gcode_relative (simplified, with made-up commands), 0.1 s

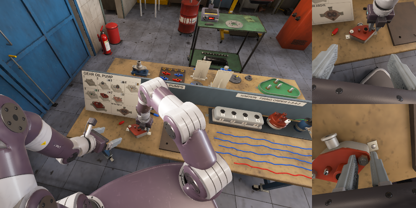R 457 -90 64, -1 0 -100, -59 -81 0, 25. L 358 95 283, 45 -51 -73, -75 -66 -1, 94. Base. Camera 14 -22 910, 58 -18 -79, -30 -95 0

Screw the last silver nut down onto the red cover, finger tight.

T1 G91 G1 X0.0 Y0.0 Z0.0 A0.1 B0.0 C0.2 S25.5
